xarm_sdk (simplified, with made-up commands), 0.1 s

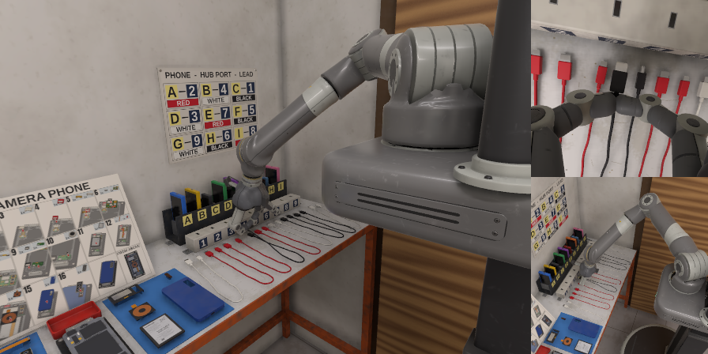R 624 -105 825, 28 -8 -96, 10 -99 11, 0, tips 0 -14 157, 30 127 155, 0 4 158, -30 127 155. Base. Camera -108 535 1267, 68 -68 -27, -72 -70 -4
arm.set_servo_cartesian([624.3, -105.0, 825.0, 173.7, -15.9, 7.2])
arm.set_gripper_position(0)
arm.move_thumb(0.0, -14.3, 157.4)
arm.move_index(30.3, 126.5, 155.3)
arm.move_middle(0.0, 4.0, 158.3)
arm.move_ring(-30.3, 127.0, 154.9)
base.move(0.0, 0.0, 0.0)

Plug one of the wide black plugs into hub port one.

arm.set_servo_cartesian([624.4, -105.0, 827.9, 173.7, -15.9, 7.2])
arm.move_thumb(0.0, -2.7, 150.3)
arm.move_index(30.3, 127.9, 153.8)
arm.move_middle(0.0, -12.9, 146.8)
arm.move_ring(-30.3, 127.9, 153.9)
